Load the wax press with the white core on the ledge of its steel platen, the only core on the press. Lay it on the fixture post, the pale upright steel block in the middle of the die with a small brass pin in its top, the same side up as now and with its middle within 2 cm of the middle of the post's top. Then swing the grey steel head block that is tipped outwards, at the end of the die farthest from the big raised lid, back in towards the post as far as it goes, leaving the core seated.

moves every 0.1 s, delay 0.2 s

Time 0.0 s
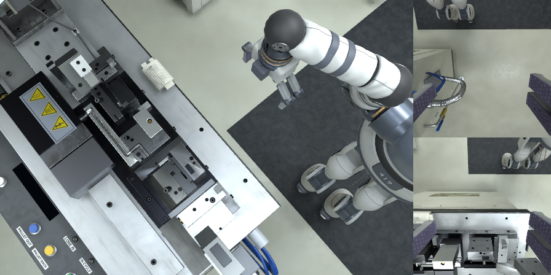C577 R531719331500600500564500424120e588696320 L611747205500600500564500424120e675712206

hold
R499501500
R497504503500500498500
R493510506501500496500e491500507
R488517511502499494500e487500512
R483524515502498492500e481501517
R480531517502497490500e475502523
R477538518502495490500e473504527
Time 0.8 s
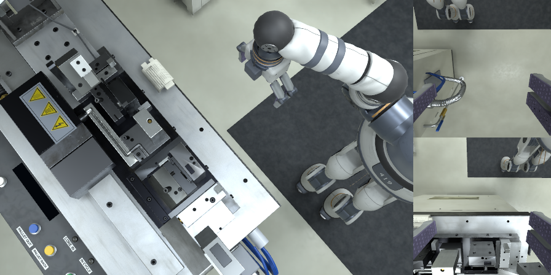C577 R527724334507600502565497424120e582696324 L611747205500600500564500424120e675712206

R474543519502493490500e469508530
R472547518502492491500e466512534
R471550516500490493500e466516538
R469553513498489496500e467522542
R467554509496488500500e469526543
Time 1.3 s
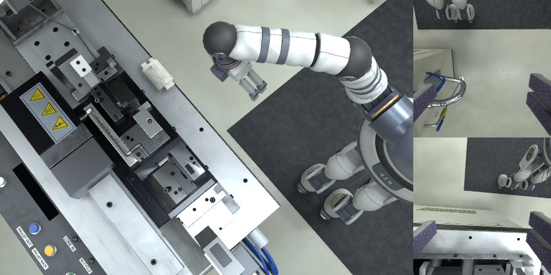C577 R515743343523597507571488430120e568699337 L611747205500600500564500424120e675711206

R465553505493488504500e472531545
R464548502490490508500e476534546
R463543500488493512500e479538546
R461537498486496515500e484541545
R460529500485500517500e490543543
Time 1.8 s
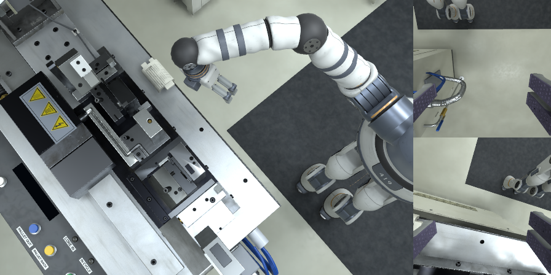C577 R498770347523597503583482447120e551714358 L611747205500600500564500424120e675712206

R460523505484504518500e493546541
R461517511484508518500e499546538
R463511517485511518500e503544535
R467508523486513517500e506541531
R471505528488513516500e509538526
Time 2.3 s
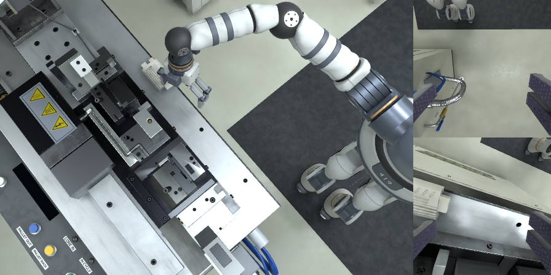C577 R478785348495597477586492449120e546737379 L611746205500600500564500424120e675711206

R476505530490513513500e510534521
R481505529492513510500e509530516
R486503526494511508500e509524512
R491503521496509506500e507518509
R495502514498506504500
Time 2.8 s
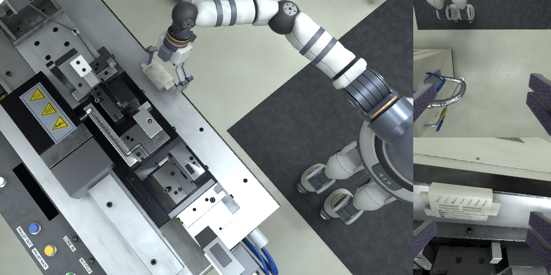C577 R463788364464585462571499430120e550757392 L611747205500600500564500424120e675712206

R497501506499503502500
hold
hold
hold
hold
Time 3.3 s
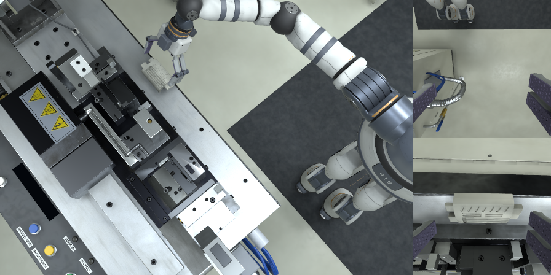C577 R461789369457582462566500425120e551761393 L611747205500600500564500424120e675712206

R500500499
R498501498
R497502496500501500500
R497502496
R497502496500501500500
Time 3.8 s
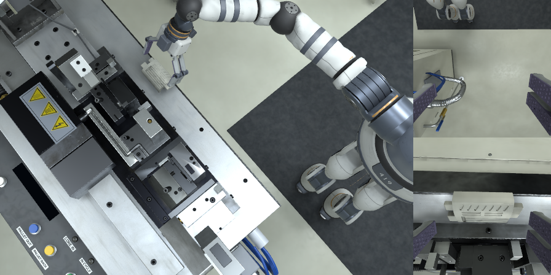C577 R461789368457582462566500425120e551760393 L611747205500600500564500424120e675712206

R498504497500501500500
R498505498
R498505499
R499505500
R499506499
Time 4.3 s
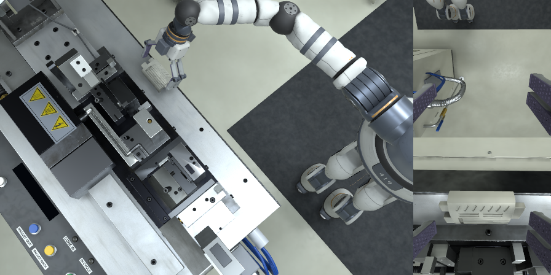C577 R459791366456582463565500424120e550759392 L611747205500600500564500424120e675712206

R499506499
R499505499
R499505499
R499505499
R499505499
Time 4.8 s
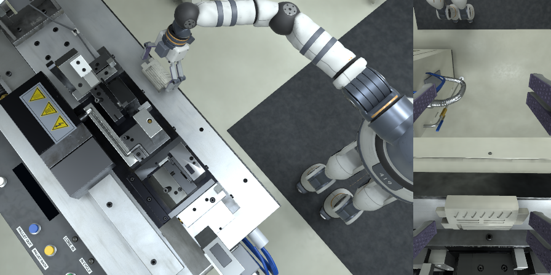C577 R459794366456582463565500424120e550760392 L611747205500600500564500424120e675712206

R499506499
R499506499
R499503500
hold
hold
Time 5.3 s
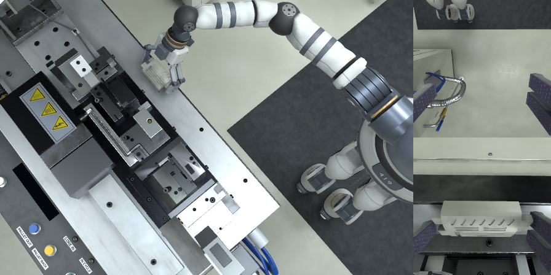C577 R458797365457582463565500424120e550760392 L611747205500600500564500424120e675712206

R500500500500500500470
hold
hold
hold
hold
hold
